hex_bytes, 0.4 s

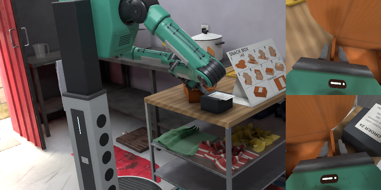R 286 578 1679, 71 70 -2, 1 -3 -100, 34. L 290 581 1888, 70 71 1, 0 1 -100, 34. Base. Camera 629, -3 32 95, 100 10 0

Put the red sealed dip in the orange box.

86B80A76F83D6D481CB088577ED7427F67697F9B0E800800800
